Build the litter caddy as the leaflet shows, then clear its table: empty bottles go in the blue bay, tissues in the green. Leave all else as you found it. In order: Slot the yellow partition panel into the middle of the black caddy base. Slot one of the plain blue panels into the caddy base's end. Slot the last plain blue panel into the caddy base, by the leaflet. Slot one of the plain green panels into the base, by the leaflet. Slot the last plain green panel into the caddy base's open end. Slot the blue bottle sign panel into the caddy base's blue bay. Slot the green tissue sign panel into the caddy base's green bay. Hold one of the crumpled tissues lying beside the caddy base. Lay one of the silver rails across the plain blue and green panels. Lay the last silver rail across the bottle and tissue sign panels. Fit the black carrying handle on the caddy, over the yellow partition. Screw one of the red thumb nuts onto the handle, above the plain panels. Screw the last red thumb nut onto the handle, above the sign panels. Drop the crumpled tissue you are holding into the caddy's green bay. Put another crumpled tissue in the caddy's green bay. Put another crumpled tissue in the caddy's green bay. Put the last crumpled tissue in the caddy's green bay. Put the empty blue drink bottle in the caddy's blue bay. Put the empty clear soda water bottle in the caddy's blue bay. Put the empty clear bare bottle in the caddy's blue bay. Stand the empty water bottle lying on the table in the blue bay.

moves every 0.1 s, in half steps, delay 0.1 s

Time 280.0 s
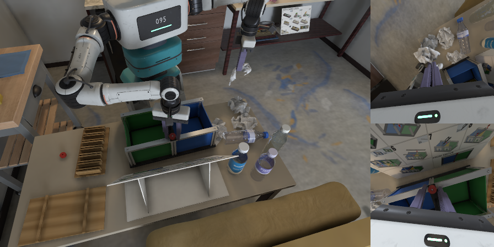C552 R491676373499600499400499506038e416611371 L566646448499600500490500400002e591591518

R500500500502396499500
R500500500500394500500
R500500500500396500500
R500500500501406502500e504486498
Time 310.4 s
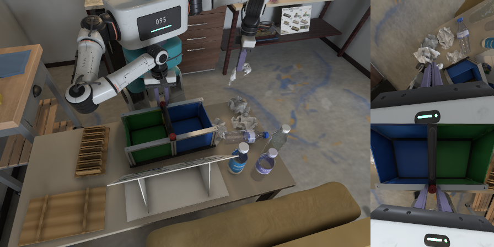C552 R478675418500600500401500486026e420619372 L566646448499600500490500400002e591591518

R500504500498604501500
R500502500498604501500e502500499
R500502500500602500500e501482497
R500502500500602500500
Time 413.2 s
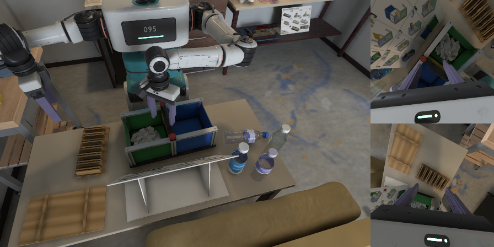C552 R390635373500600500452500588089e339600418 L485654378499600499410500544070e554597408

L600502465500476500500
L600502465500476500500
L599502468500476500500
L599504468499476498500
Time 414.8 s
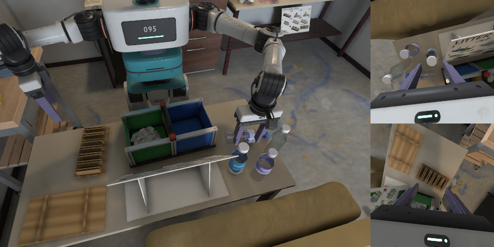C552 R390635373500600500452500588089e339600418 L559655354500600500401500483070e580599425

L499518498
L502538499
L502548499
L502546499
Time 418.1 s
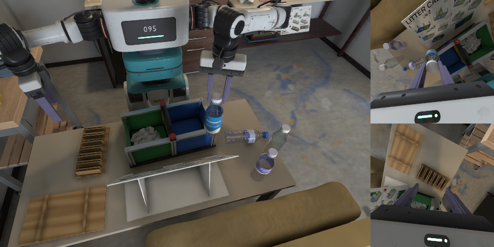C552 R390635373500600500452500588089e339600418 L529627381501600499402501521039e581579431

L419498570501528502500e481486486
L419498570501528502500
L421498570503528501500
L423498564503526501500
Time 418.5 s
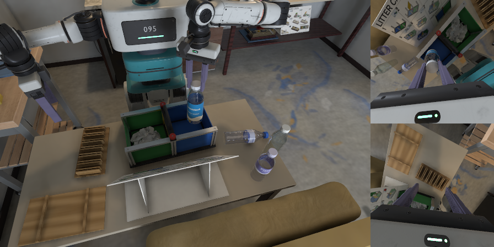C552 R390635373500600500452500588089e339600418 L512627396501600499409501541039e577576428

L436500555501522502500
L452504541501518502500
L471514525501510502500
L488522512501504502500e496504495
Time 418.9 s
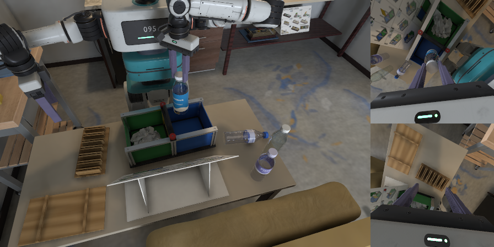C552 R390635373500600500452500588089e339600418 L498627408501600499417501556039e570573423

L497516503e503502501
hold
hold
hold
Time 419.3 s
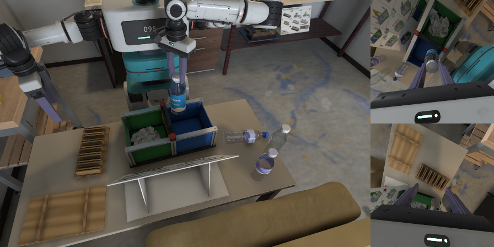C552 R390635373500600500452500588089e339600418 L496630410500600499419500558039e569574423

L500518500
L498540501
L498562501
L499576498
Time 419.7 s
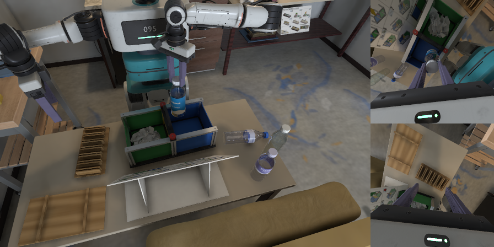C552 R390635373500600500452500588089e339600418 L496636410500600499418500558039e570576422

L499582498e504538490
L498582501e502536490
L498574501500500500500e502538490
L498562501e499532492
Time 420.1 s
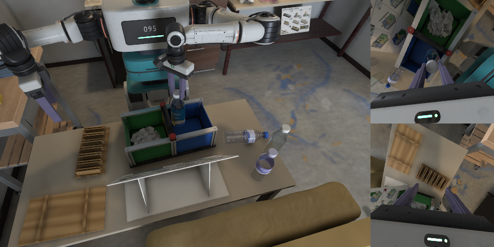C552 R390635373500600500452500588089e339600418 L496654410500600500418500558039e570584419

L500544500
L501528502
L500518500
L500516500
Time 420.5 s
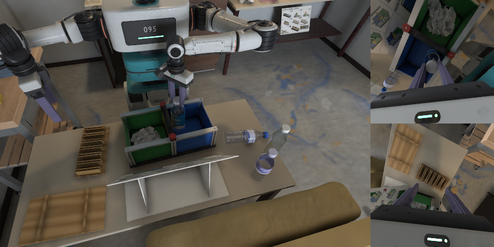C552 R390635373500600500452500588089e339600418 L495663410500600500418500558039e570590418

L500510500
hold
hold
L500500500502500499524
hold
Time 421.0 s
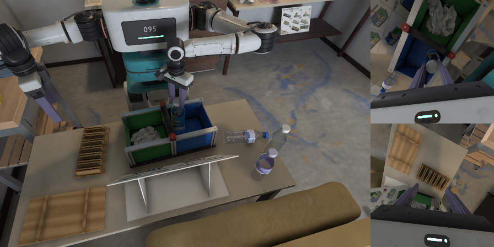C552 R390635373500600500452500588089e339600418 L495665410500600500418500558039e570591418

hold
hold
hold
hold
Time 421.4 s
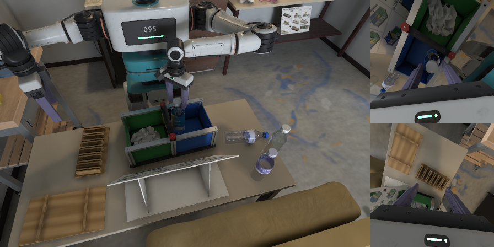C552 R390635373500600500452500588089e339600418 L495665410500600501418500558063e570591417

hold
hold
L500482500
L502462499
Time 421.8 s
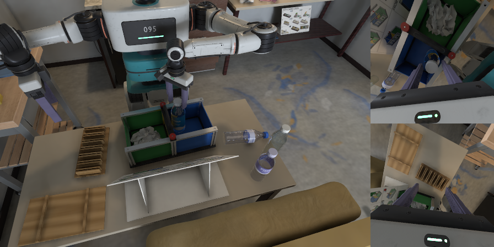C552 R390635373500600500452500588089e339600418 L495664410500600501418500558063e570591417

L501442497
L505434496500498500500
L516450487498492501500
L533472475498486501500
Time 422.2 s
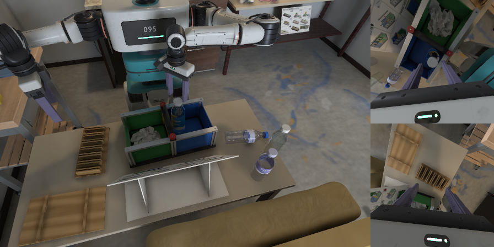C552 R390635373500600500452500588089e339600418 L496652409500600500418500557063e570585419

L554490463499478503500e541496537
L568500450499470503500e548504543
L578504444496466502500
L583504440496464500500
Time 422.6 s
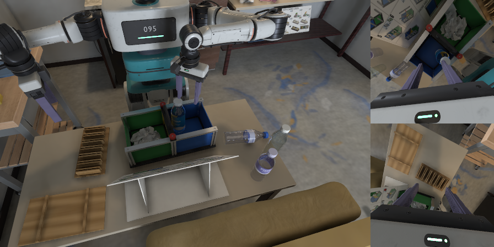C552 R390635373500600500452500588089e339600418 L509650400498600499408499540063e579585427

L583504438496464500500
L583504438496464500500
L583504440496464500500
L585504439495464498500
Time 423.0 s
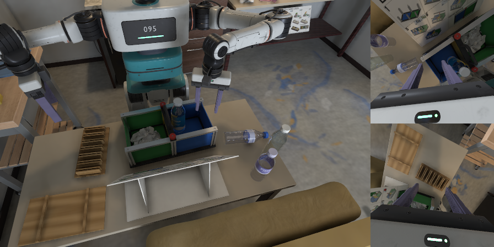C552 R390635373500600500452500588089e339600418 L527651386499600495401499514063e587588435

L585504439495464498500
L583504440495464498500
L583504440495464498500e506500508
L583504440495464498500e501498502
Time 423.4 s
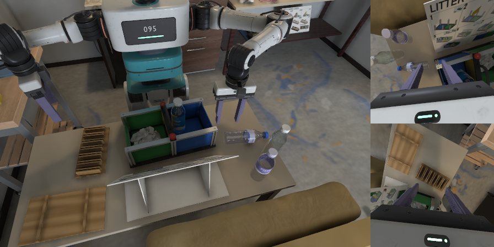C552 R390635373500600500452500588089e339600418 L546652373501600492401500486063e590590439

L585502439495464498500e495498493
L583502440495464498500
L583502440494464496500
L581504440494464496500
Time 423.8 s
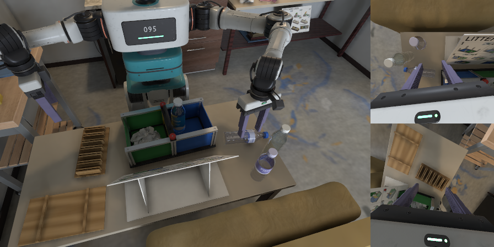C552 R390635373500600500452500588089e339600418 L565652360504599490409500459063e589590437

L573504446495468498500
L561502453497474497500
L543500467497482497500
L526500479497488497500
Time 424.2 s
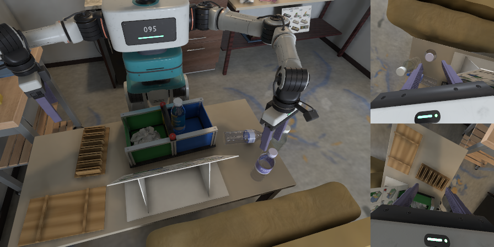C552 R390635373500600500452500588089e339600418 L580653349508599490420500439063e585591431

L511500491
L503500497
hold
L498500501500500500500
L498504501
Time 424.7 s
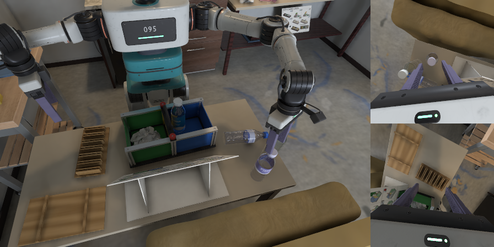C552 R390635373500600500452500588089e339600418 L583653347509599489423500437063e583591430

L502516499
L506532498
L506542498
L505542496
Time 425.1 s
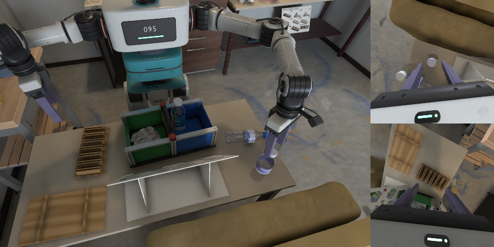C552 R390635373500600500452500588089e339600418 L583658347509599489423500437063e583593430

L505536496
L503528497500498500465
L501520497
hold
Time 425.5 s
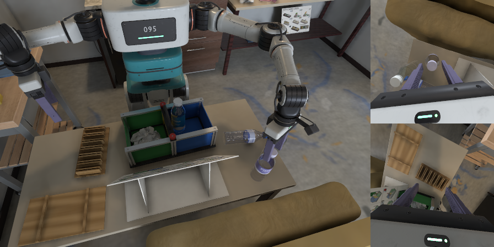C552 R390635373500600500452500588089e339600418 L584665346509599489423500436063e583596429

L500502500
hold
hold
hold
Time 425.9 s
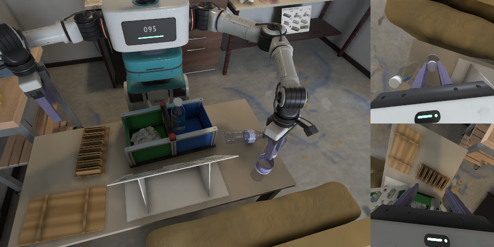C552 R390635373500600500452500588089e339600418 L584666346509599489423500436031e583597429

hold
L500500500500500500495
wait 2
L500482500
L498458501
L494430502
L486412508500498500500
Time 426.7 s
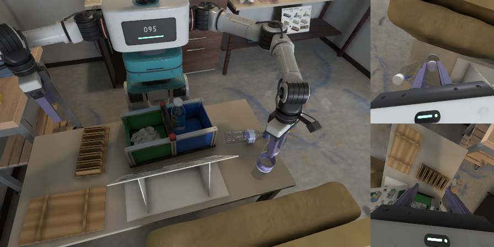C552 R390635373500600500452500588089e339600418 L584660347509599489423500436031e583595429

L469406515500494500500
L453410524500492500500
L436426533500490500500
L421444544500486500500e503468514
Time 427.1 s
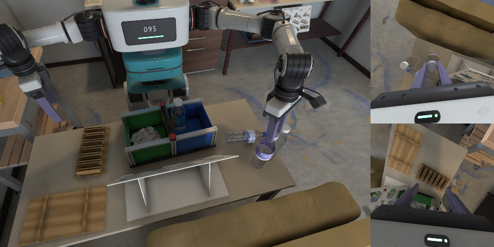C552 R390635373500600500452500588089e339600418 L576640350510599488426500432031e583587431

L411460547503484501500e499472509
L408472549503482501500e495476504
L406478550501482502500
L406478550501482502500
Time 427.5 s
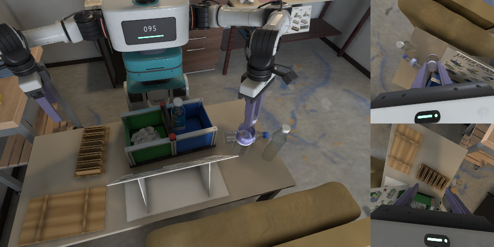C552 R390635373500600500452500588089e339600418 L557631361512599490435500424031e583581433

L404476550501484502500
L404476550503484501500
L403478549503482501500
L403478549501482502500e463458485
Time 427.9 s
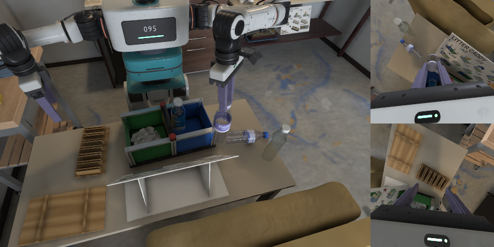C552 R390635373500600500452500588089e339600418 L536626372513599492446500416031e579576431

L404476550501484502500e458446492
L406476550501482502500e453454487
L410480548501482502500e451464481
L416488543501484502500
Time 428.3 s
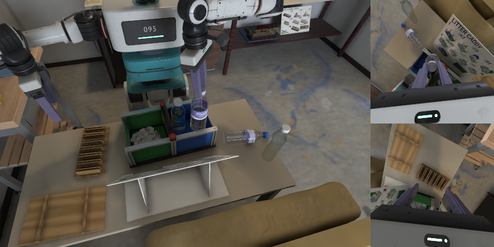C552 R390635373500600500452500588089e339600418 L515621383514599494458500409031e570566427

L434508534501488502500
L453530524501492502500
L477538512
L493534503
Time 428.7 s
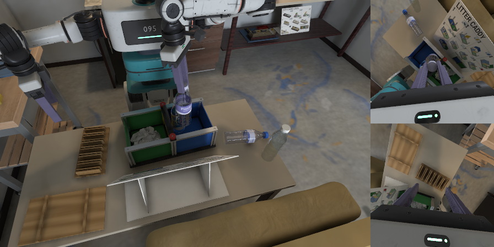C552 R390635373500600500452500588089e339600418 L502624390514599495465500406031e561563423

L500520500500500500500
hold
hold
hold
L500518500
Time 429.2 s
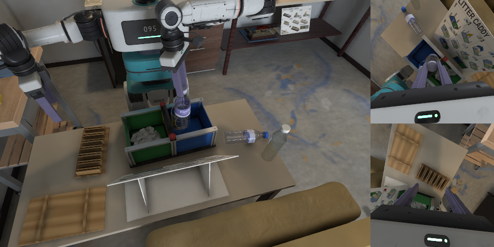C552 R390635373500600500452500588089e339600418 L501628390514599495465500406031e561565422

L500538500
L500560500
L500574500e504526490
L500582500
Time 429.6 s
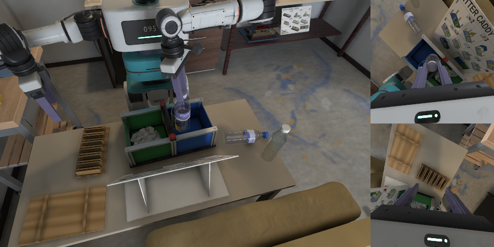C552 R390635373500600500452500588089e339600418 L501636390514599495465500406031e562568420

L500582500
L500574500
L498562501
L498542501
